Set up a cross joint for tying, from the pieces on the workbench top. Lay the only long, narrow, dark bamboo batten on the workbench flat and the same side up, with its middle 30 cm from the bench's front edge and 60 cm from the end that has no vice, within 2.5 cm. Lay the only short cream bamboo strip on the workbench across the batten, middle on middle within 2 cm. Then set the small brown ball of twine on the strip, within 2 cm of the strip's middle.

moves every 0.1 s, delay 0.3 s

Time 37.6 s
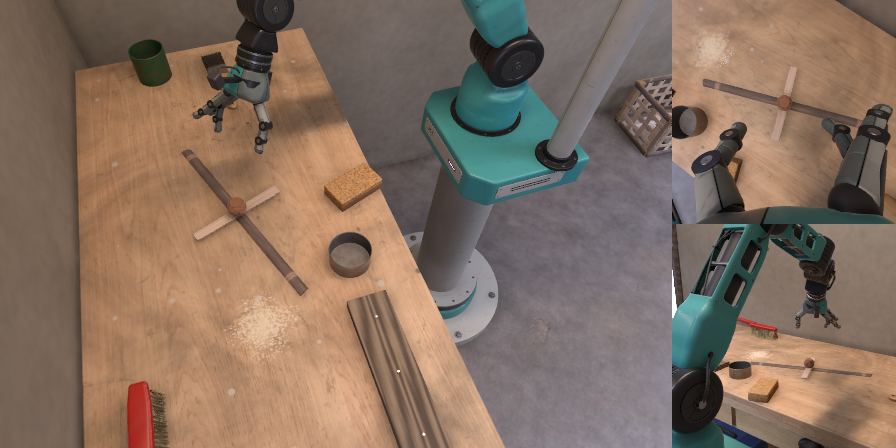C556 R458660409473586458416500555079t500452622i519584610m500546624r481586609

hold
hold
hold
hold
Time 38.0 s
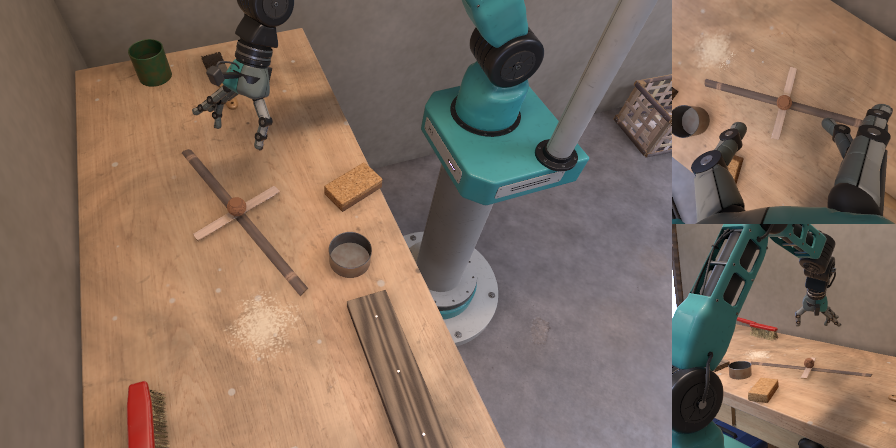C556 R458659409473586458416500555080t500452622i519584610m500546624r481586609

hold
hold
hold
hold
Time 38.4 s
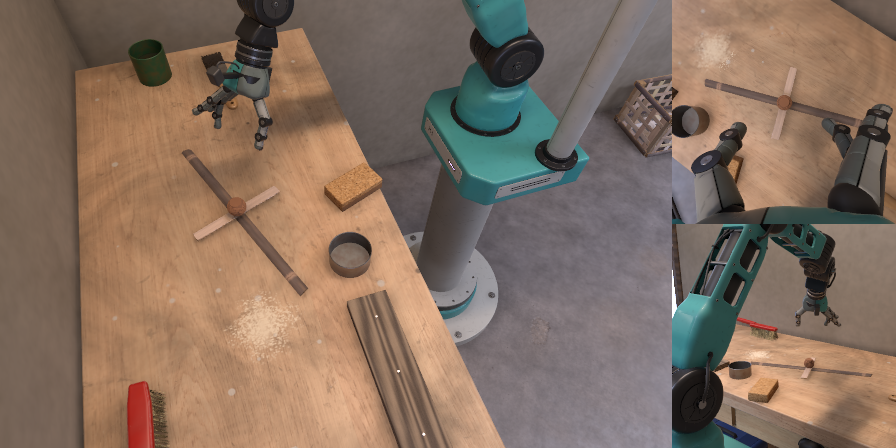C556 R458659409473586458416500555080t500452622i519584610m500546624r481586609

done
